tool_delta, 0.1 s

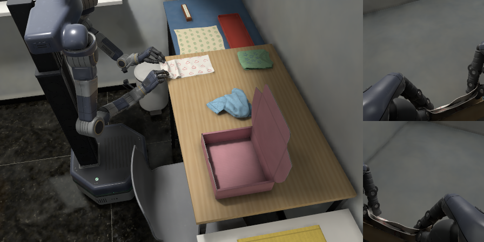R -96 1113 1214, 78 27 56, 30 -95 5, 0, tips 14 40 125, 24 48 125, 7 51 127, -10 43 56, -22 42 51. L -115 1114 1319, 92 27 -27, -30 95 -5, 0, tips 14 -41 125, 24 -49 125, 6 -49 126, -10 -43 56, -22 -41 51. Base. Camera 1996, -1 78 63, 100 1 0

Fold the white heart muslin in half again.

R492523510513500506500t508544473i493480489m496477484r500500500l501499501 L492477512487500494501t507456473i493522489m497521486r500500500l500500500 B500500500
